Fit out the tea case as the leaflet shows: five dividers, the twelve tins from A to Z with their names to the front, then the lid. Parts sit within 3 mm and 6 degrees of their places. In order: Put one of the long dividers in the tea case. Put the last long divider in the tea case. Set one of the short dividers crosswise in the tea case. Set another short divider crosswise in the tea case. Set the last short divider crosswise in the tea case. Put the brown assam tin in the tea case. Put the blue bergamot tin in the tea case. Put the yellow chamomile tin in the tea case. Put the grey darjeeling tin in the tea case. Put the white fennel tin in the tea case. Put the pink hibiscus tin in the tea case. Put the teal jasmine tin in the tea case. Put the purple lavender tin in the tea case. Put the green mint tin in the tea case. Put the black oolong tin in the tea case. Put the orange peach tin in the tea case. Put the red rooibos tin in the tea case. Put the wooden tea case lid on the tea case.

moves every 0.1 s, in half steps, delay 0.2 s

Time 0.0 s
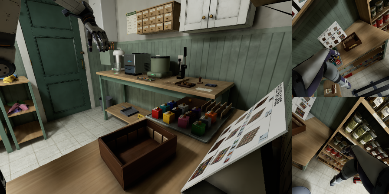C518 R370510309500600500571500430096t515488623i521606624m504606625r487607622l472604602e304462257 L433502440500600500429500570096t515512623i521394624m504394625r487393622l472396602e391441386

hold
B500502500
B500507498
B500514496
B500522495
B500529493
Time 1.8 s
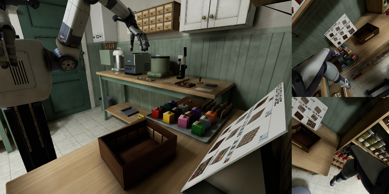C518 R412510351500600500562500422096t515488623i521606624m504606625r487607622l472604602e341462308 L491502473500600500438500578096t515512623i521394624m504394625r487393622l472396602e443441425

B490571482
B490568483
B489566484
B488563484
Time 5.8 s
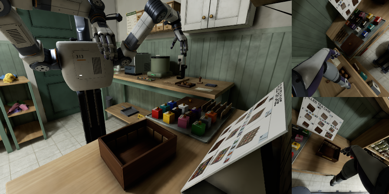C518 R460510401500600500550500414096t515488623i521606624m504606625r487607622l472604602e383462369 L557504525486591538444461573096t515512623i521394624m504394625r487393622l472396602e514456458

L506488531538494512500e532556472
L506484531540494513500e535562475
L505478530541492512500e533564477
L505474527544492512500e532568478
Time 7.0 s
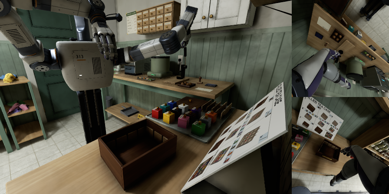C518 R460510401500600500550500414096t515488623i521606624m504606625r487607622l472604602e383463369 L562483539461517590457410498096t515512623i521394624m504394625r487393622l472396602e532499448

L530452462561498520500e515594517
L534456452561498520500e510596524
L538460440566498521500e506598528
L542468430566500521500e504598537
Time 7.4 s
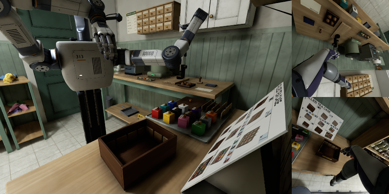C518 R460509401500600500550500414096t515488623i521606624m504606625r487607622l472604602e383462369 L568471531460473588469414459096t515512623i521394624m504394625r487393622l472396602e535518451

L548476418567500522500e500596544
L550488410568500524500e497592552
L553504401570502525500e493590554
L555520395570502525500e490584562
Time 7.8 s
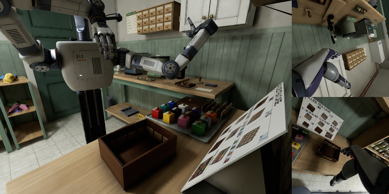C518 R460509401500600500550500414096t515488623i521606624m504606625r487607622l472604602e383462369 L577464514467431564480438424096t515512623i521394624m504394625r487393622l472396602e535537459

L557536388570502525500e487578568
L558552384573502528500e485572577
L556568371580498529500e485562588
L552586359588490529500e490544601
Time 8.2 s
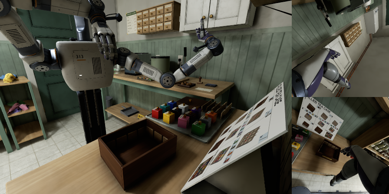C518 R460510401500600500550500414096t515488623i521606624m504606625r487607622l472604602e383462369 L589469490484404523486479403096t515512623i521394624m504394625r487393622l472396602e533553473

L546610356594486526500e496524612
L540616389587490519500e501500615
L533592448565500510500e513468609
L530558504543506505500e519442599
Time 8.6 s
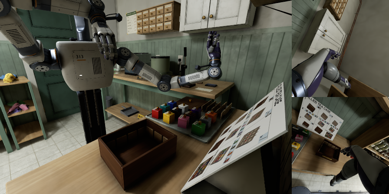C518 R460510401500600500550500414096t515488623i521606624m504606625r487607622l472604602e383463369 L600490461501407463491537407096t515512623i521394624m504394625r487393622l472396602e532559493

L528540538533504503500e521430591
L531534554531500505500e516424584
L537526563534494508500e513416579
L551510519541486517500e510424556
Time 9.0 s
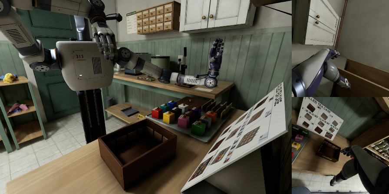C518 R460510401500600500550500414096t515488623i521606624m504606625r487607622l472604602e383462369 L606501465503420440487560421096t515512623i521394624m504394625r487393622l472396602e535546512

L560500446547482529500e506454525
L557500391549480533500e506480503
L546508373550480531500e504490498
L538516376553478526500e503496497
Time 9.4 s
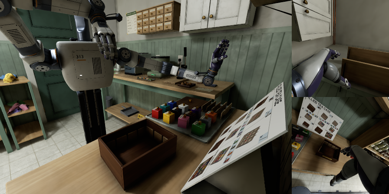C518 R460509401500600500550500414096t515488623i521606624m504606625r487607622l472604602e383462369 L617503458522444420483579441096t515512623i521394624m504394625r487393622l472396602e537536519

L528520383556480520500e501498496
L520528392558480517500e503494497
L513532399560480513500e503492497
L506536409562482507500e503494497
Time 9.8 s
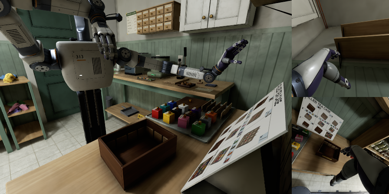C518 R460509401500600500550500414096t515488623i521606624m504606625r487607622l472604602e383462369 L624509434539482410476593471096t515512623i521394624m504394625r487393622l472396602e537535518

L499536419561484503500
L498538432561484500500
L499536446561484500500
L503528462561484500500
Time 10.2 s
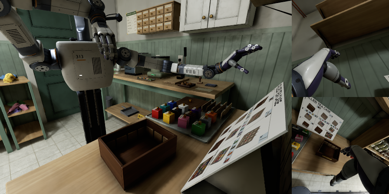C518 R460510401500600500550500414096t515488623i521606624m504606625r487607622l472604602e383462369 L626519418550520416474596508096t515512623i521394624m504394625r487393622l472396602e538534517

L511516483557484501500
L518508504554482504500
L522506521552482506500e506464503
L516508532551484507500e504468504
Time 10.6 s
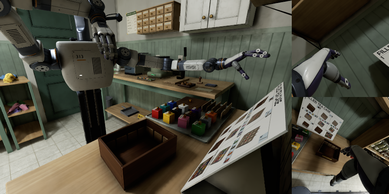C518 R460510401500600500550500414096t515488623i521606624m504606625r487607622l472604602e383462369 L628525415558551437470586542096t515512623i521394624m504394625r487393622l472396602e539529517

L512510542547486509500e503466508
L510510551547484509500e500468511
L506512558547486512500e500468511
L499522557543488516500e500474508
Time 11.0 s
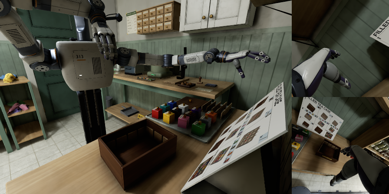C518 R460510401500600500550500414096t515488623i521606624m504606625r487607622l472604602e383462369 L631528424560572465460565564096t515512623i521394624m504394625r487393622l472396602e540522518

L497538547532490522500e502480504
L494556527519494529500e504492493
L492562512511494532500e505494489
L490560504506496531500e505496486
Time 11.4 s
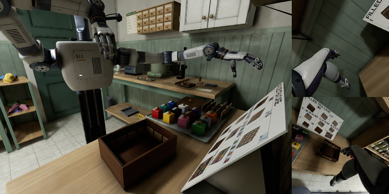C518 R460509401500600500550500414096t515488623i521606624m504606625r487607622l472604602e383462369 L630535434550585487448542574096t515512623i521394624m504394625r487393622l472396602e540518519

L489554503505496527500e505494489
L487548505505496527500e504498487
L486542506505494524500e505496489
L486536506506496522500e504494490
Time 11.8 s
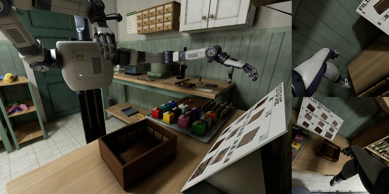C518 R460510401500600500550500414096t515488623i521606624m504606625r487607622l472604602e383462369 L627547436532594492438528574096t515512623i521394624m504394625r487393622l472396602e541517516

L487532507505496521500e504494490
L487528507503496520500e504492493
L489526506503496517500e504490493
L489520506503498517500
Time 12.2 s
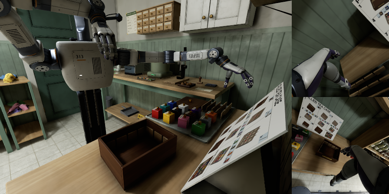C518 R460509401500600500550500414096t515488623i521606624m504606625r487607622l472604602e383462369 L624554437518598496433516572096t515512623i521394624m504394625r487393622l472396602e541516515

L489518506503498514500
L490516507503498511500
L493514507503496511500e501494496
L494510506502498510500e503492494
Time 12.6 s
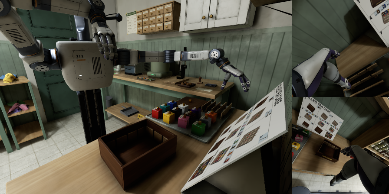C518 R460510401500600500550500414096t515488623i521606624m504606625r487607622l472604602e383462369 L622558439508600498430507571096t515512623i521394624m504394625r487393622l472396602e542515513

L494508503502498510500e503494494
L496506504502498507500e503498497
L497504503502498504500
L497502503500500503500
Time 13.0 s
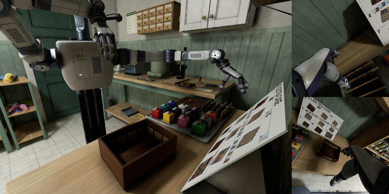C518 R460510401500600500550500414096t515488623i521606624m504606625r487607622l472604602e383462369 L620560440502600500429502570096t515512623i521394624m504394625r487393622l472396602e542514512

L497502503500500503500
hold
hold
hold
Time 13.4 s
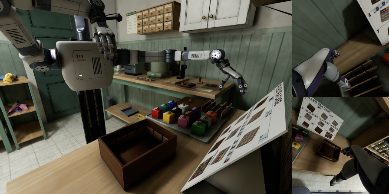C518 R460510401500600500550500414096t515488623i521606624m504606625r487607622l472604602e383462369 L620560440500600500429500570096t515512623i521394624m504394625r487393622l472396602e542514512

hold
Li501500500r500508501l500502501
Li502500500m501500500r500538496l502520507
Li502500500m502500500r502563471l505551498
Lm502500500r502553450l507562471
Lr502526452l505541452
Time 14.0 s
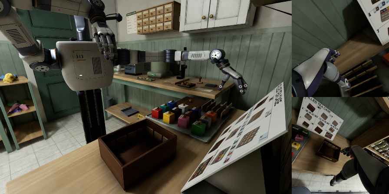C518 R460510401500600500550500414096t515488623i521606624m504606625r487607622l472604602e383462369 L620560440500600500429500570096t515512623i523394624m505394625r487434616l474420609e542514512

Lr501504473l502514464
Ll500500483
hold
R496500496500502500500 Lt500489501i501515501m500512500r500500499l501499496
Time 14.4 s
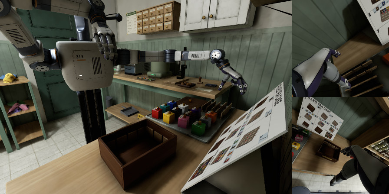C518 R460510401500600500550500414096t515488623i521606624m504606625r487607622l472604602e383462369 L620560440500600500429500570096t515512623i523394624m506394625r490460567l478462563e542514512

R488500492500504500500 Lt500488501r500500499
R474500481500510500500 L499502499t500486501i500513500m500512500
R457500467500516500500 L499502499t500488500i500511500m500512500
R442500453500522500500e435492493 L500504500t500488500i500512500m500512500
